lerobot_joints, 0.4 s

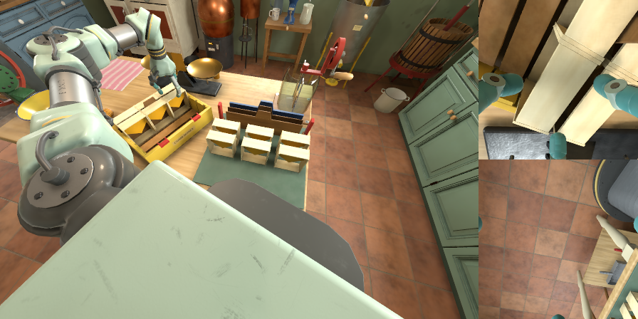R joints 130 87 -96 119 -145 164 52, 290 -459 1138, 0 0 -100, 0 100 0, 142, tips 0 -82 147, 71 41 147, -71 41 147. L joints 92 72 -99 64 -122 99 105, 459 642 940, 1 8 -100, -80 60 4, 73, tips 0 45 146, 39 -22 147, -38 -22 146. Torso joints 382. Base. Head 32 59. Camera 81 37 1401, 43 27 -86, 53 -85 0
{"right_j1.pos": 130.2, "right_j2.pos": 87.5, "right_j3.pos": -96.0, "right_j4.pos": 119.1, "right_j5.pos": -144.9, "right_j6.pos": 164.5, "right_j7.pos": 51.9, "right_grip.pos": 100, "right_thumb_x.pos": 0.0, "right_thumb_y.pos": -81.9, "right_thumb_z.pos": 146.7, "right_index_x.pos": 70.7, "right_index_y.pos": 40.8, "right_index_z.pos": 146.7, "right_middle_x.pos": -70.7, "right_middle_y.pos": 40.8, "right_middle_z.pos": 146.7, "left_j1.pos": 91.6, "left_j2.pos": 71.5, "left_j3.pos": -98.7, "left_j4.pos": 63.9, "left_j5.pos": -121.6, "left_j6.pos": 99.1, "left_j7.pos": 105.2, "left_grip.pos": 51, "left_thumb_x.pos": 0.0, "left_thumb_y.pos": 44.6, "left_thumb_z.pos": 146.4, "left_index_x.pos": 38.6, "left_index_y.pos": -22.1, "left_index_z.pos": 146.7, "left_middle_x.pos": -38.3, "left_middle_y.pos": -22.4, "left_middle_z.pos": 146.2, "t1.pos": 382.3, "forward.pos": 0.0, "left.pos": 0.0, "turn_left.pos": 0.0, "pan.pos": 32.3, "tilt.pos": 59.2}

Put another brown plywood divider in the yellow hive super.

{"right_j1.pos": 130.0, "right_j2.pos": 87.5, "right_j3.pos": -95.9, "right_j4.pos": 119.1, "right_j5.pos": -144.8, "right_j6.pos": 164.3, "right_j7.pos": 52.0, "right_grip.pos": 100, "right_thumb_x.pos": 0.0, "right_thumb_y.pos": -81.8, "right_thumb_z.pos": 146.7, "right_index_x.pos": 70.7, "right_index_y.pos": 40.8, "right_index_z.pos": 146.8, "right_middle_x.pos": -70.7, "right_middle_y.pos": 40.8, "right_middle_z.pos": 146.8, "left_j1.pos": 95.4, "left_j2.pos": 69.1, "left_j3.pos": -101.5, "left_j4.pos": 78.4, "left_j5.pos": -122.0, "left_j6.pos": 100.8, "left_j7.pos": 106.9, "left_grip.pos": 51, "left_thumb_x.pos": 0.0, "left_thumb_y.pos": 44.2, "left_thumb_z.pos": 146.4, "left_index_x.pos": 38.9, "left_index_y.pos": -22.4, "left_index_z.pos": 146.7, "left_middle_x.pos": -38.1, "left_middle_y.pos": -21.8, "left_middle_z.pos": 146.3, "t1.pos": 382.7, "forward.pos": 0.0, "left.pos": -0.2, "turn_left.pos": 0.0, "pan.pos": 32.2, "tilt.pos": 59.2}
